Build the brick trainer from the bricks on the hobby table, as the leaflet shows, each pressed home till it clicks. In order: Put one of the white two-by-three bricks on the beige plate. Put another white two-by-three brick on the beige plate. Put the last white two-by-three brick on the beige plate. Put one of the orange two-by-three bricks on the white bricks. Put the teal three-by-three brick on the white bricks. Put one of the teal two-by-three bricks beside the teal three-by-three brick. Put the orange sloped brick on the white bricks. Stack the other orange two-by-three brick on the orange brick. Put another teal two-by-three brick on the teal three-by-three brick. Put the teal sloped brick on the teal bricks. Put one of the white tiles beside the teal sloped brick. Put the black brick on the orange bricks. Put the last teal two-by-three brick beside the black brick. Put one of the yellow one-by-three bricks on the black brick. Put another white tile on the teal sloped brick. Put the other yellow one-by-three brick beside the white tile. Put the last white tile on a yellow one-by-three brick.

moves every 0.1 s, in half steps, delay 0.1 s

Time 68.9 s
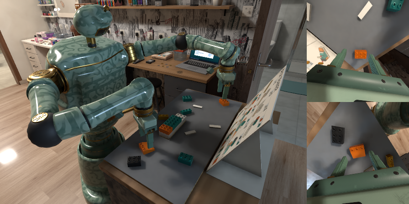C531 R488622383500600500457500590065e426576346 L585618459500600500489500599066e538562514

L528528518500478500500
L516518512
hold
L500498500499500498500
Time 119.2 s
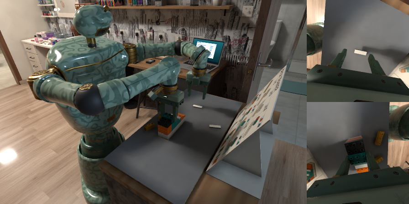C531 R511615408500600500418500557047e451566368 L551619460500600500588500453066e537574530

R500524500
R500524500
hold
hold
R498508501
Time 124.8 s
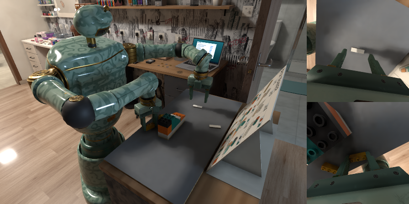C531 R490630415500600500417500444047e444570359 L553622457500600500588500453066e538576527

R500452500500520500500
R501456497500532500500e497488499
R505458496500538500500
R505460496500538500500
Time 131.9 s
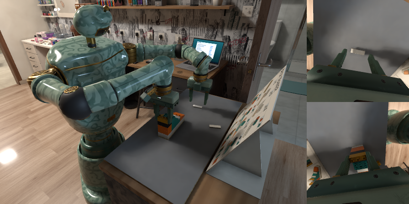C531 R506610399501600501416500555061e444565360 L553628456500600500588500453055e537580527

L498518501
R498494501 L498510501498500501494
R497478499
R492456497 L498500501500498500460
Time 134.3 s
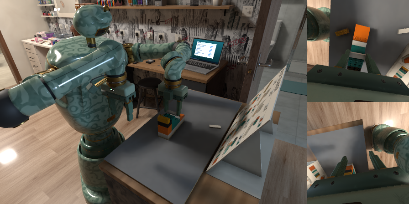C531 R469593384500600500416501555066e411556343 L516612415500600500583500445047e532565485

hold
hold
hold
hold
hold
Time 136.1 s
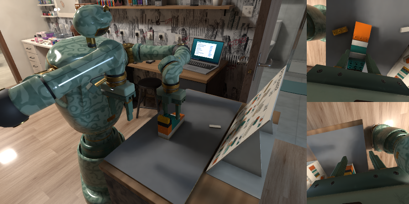C531 R469593384501600500416501555066e411556343 L515616413503600498583496445047e532569484

L499510503
hold
hold
L497504499498498501500
L498498496496498500500
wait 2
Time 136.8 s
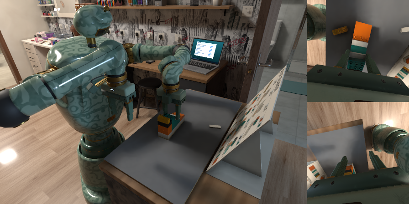C531 R469593384500600500416501555066e411556343 L515616413503600496584495446047e533569484

hold
L499500503
hold
L497500503
L496500502
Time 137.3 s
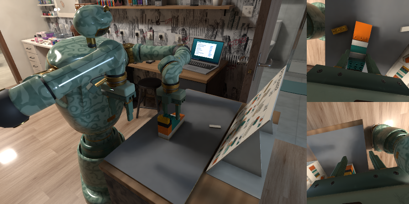C531 R469593384501600500416501555066e411556343 L515616413503600496584495446047e533569484

L496500500
L497502497
L498502496
L500502496
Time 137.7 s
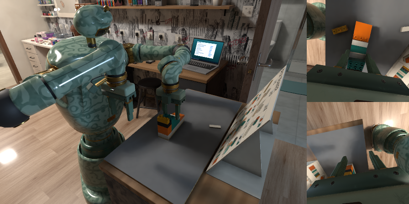C531 R469593384501600500416501555066e411556343 L515616413503600496584496446047e532569484

L503502497
L504502498
L503502501
L501504502
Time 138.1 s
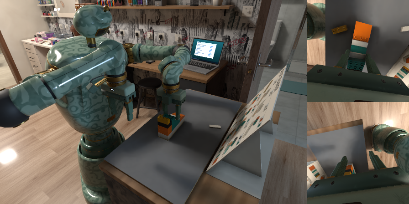C531 R468593384501600500416501555066e411556343 L515616413502600496584496446047e532569484

L499508503
L499510503
L498512501
L498516501
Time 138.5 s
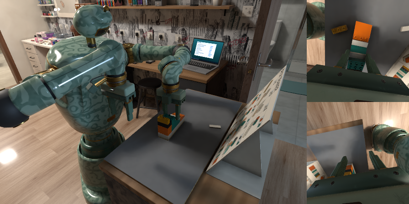C531 R468593384501600500416501555066e411556343 L515616413503600496584495446047e533569484

L499518503
L499520503
hold
hold
hold
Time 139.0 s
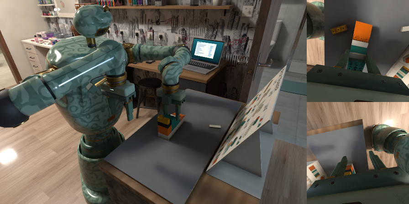C531 R468593384501600500416501555066e411556343 L515617413503600495584495446047e533570484

L498506501
L498500501500500500514
L498498501
hold
hold
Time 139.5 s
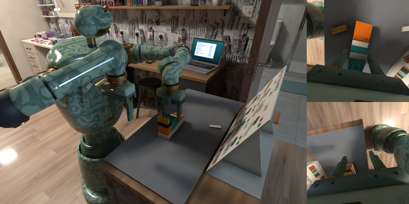C531 R469593384501600500416501555066e411556343 L515617413503600495584495446061e533569484

L499496503
L498482510500496500500
L494468520501488502500
L487472534503478501500
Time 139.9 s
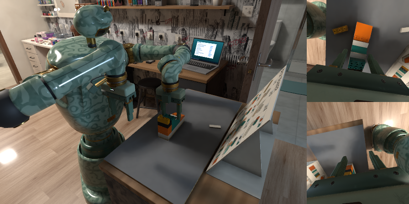C531 R469593384501600500416501555066e411556343 L514612415503600496587495451061e533566486

L481486546503472503489
L479498551503468503500
L479508551503466503500
L479518551503466503500
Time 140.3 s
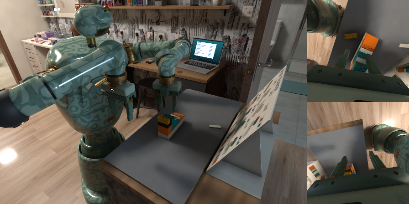C531 R469593384501600500416501555066e411556343 L510612424503600498595497469050e535562493

L480526548504468505500
L484536538502472505500
L488542527502480504500
L492534517501488502500
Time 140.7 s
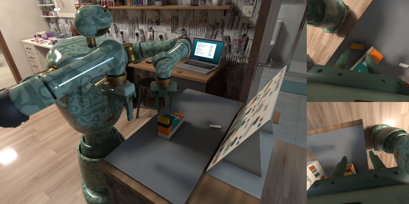C531 R469593384501600500416501555066e411556343 L507619432500600499599500489050e536563498

L495520509
hold
hold
L500500500
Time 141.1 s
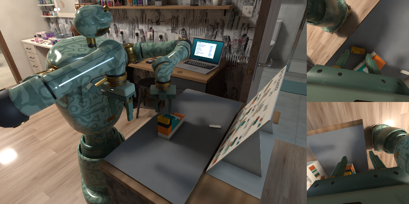C531 R469593384501600500416501555066e411556343 L507622433500600500600500491050e537565499

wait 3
L499504498
L501512497502500499500
L499522498
L500528500
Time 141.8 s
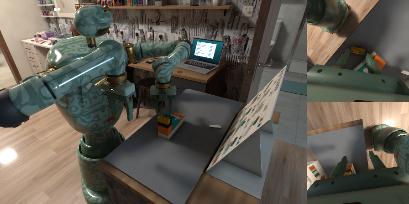C531 R469593384501600500416501555066e411556343 L507624433500600500600500491050e537566498

L498530501
L499528503
L498518501
L500508500
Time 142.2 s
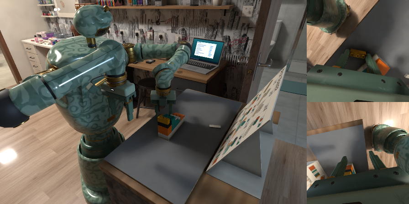C531 R469593384501600500416501555066e411556343 L507630433500600501600500491050e537570498

hold
hold
L498500501500500500460
L498500501500500500460
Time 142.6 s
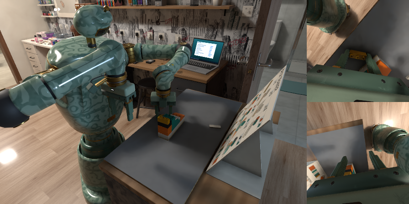C531 R469593384501600500416501555066e411556343 L507631433500600501600500491047e537570498

L498500501500500500460
L498498501500500500490
L500494500500500500490e501506502
L500476500500502500490
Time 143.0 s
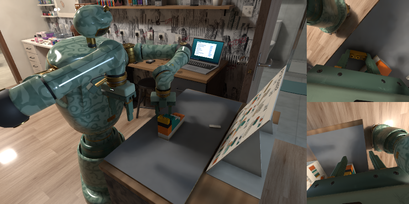C531 R469593384501600500416501555066e411556343 L507630432500600501600500491046e537571498

L499454498500506500500
L502428490499518498500
L503416483500528500500
L507416471500534500500
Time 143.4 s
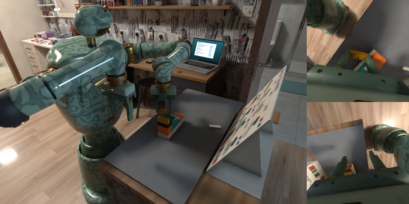C531 R469593384501600500416501555066e411556343 L507617431500600500598500479046e536563497

L511422456500536500500
L515438436500536500500
L517458425500534500500
L518486422499530498500
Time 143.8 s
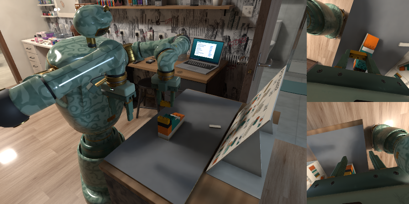C531 R469593384500600500416501555066e411556343 L510604419499600501589501455046e532558486

L516510434497522499500
L510518458497512499500
L504516485
hold
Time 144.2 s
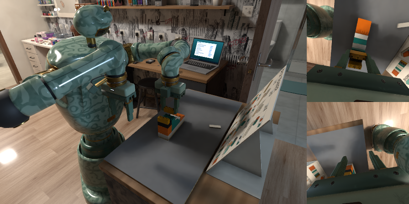C531 R469593384500600500416501555066e411556343 L512607409500600500584500446046e529561479

hold
L498500501
hold
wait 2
L499506498
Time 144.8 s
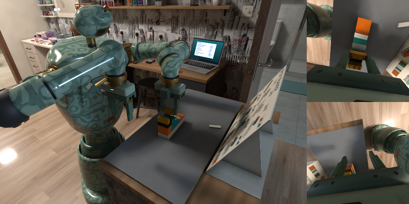C531 R469593384501600500416501555066e411556343 L512607409500600500584500446046e529561479

L498512496502500499500
L497510499
L498504501
L497502503
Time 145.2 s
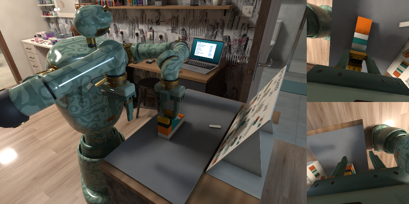C531 R469593384500600500416501555066e411556343 L512609409500600501584500446046e529562478

L496500502
L497500499
L498502496
L501502497
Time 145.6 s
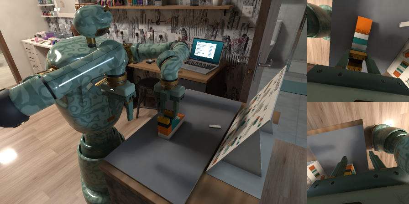C531 R469593384500600500416501555066e411556343 L512609409500600501584500446046e529563478

L502502499
L501510502
L499516503
L499516503
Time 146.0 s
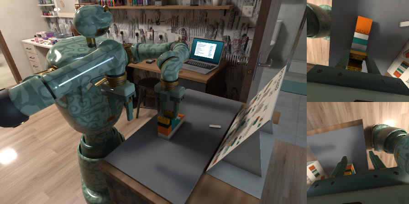C531 R468593384501600500416501555066e411556343 L512610409500600501584500446046e529563478

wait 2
L498506501
L498500501500500500515
L498498501
hold
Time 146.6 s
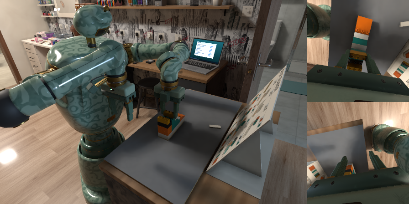C531 R469593384500600500416501555066e411556343 L512610409501600501584500446061e529563478

hold
L500494500
L503470501500498500500
L507442501500496500500
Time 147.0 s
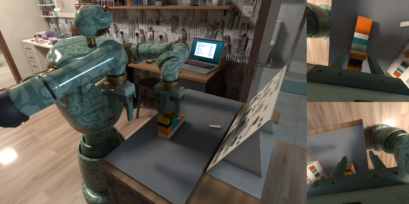C531 R469593384500600500416501555066e411556343 L512608409501600501584500446061e529562478

L525418502500490500500
L547414503500486500504
L578438507500484500500
L599472511500484500500
